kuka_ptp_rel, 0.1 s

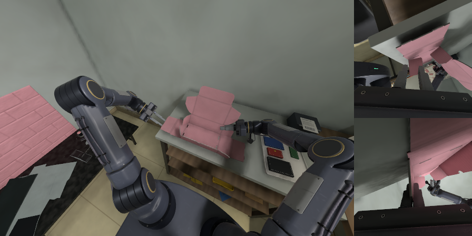R joints 7 58 6 72 44 73 76, 550 -25 49, -16 92 -36, -95 -5 31, 2. L joints 43 27 7 94 29 80 16, 411 311 79, 8 -83 -55, 88 -20 43, 22. Torso joints 387. Base. Camera 44 35 619, 60 29 -75, 43 -90 0

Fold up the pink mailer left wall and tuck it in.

R: PTP_REL {A1 0.58, A2 0.12, A3 0.36, A4 0.14, A5 0.45, A6 0.40, A7 -0.50}
R: GRIP(0.0)
L: PTP_REL {A1 0.62, A2 0.32, A3 -1.69, A4 -0.64, A5 0.06, A6 2.35, A7 4.79}
